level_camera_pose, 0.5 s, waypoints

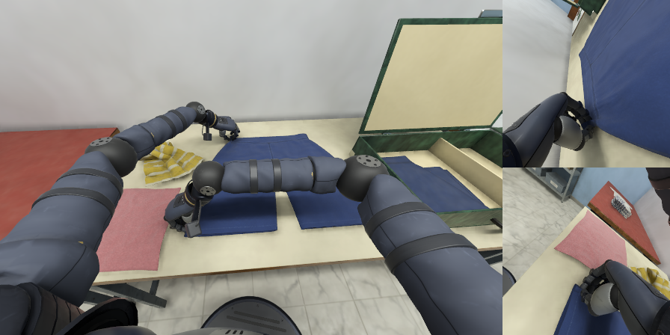R -182 468 222, 5 100 0, -100 5 1, 0, tips 16 47 119, 21 59 124, 4 59 123, -12 60 122, -28 62 109. L -100 466 660, 0 93 36, -95 11 -28, 6, tips 16 -40 121, 21 -59 124, 4 -63 124, -12 -60 122, -28 -62 109. Base. Head 10 45. Camera 482, 0 71 71, 100 0 0
R455617306505600500400505501000t500500500i500500500m500500500r500500500l500500500 L475616415500593536405511472006t500500500i500500500m500500500r500500500l500500500 B500500500 E500500

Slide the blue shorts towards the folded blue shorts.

Rt503523488i498481492m501491498r500495500l500495500 L475617415500593536405511472000t501488496i500507499m500505499r500503500l500503500
